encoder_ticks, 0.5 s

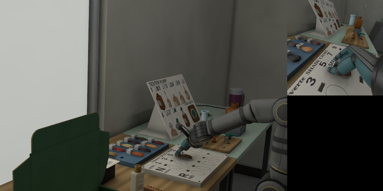R joints 4 -10 -6 131 -69 34 145, 456 -155 20, 64 -1 -77, 0 -100 1, 12, tips 13 21 104, 13 55 105, 5 37 53. Torso joints 319. Base. Camera -80 1161 521, 47 -86 -19, -87 -48 5
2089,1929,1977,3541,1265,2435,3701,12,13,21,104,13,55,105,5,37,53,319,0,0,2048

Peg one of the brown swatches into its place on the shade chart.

2090,1934,1979,3545,1254,2433,3715,14,13,21,104,13,57,105,5,37,53,319,0,0,2048
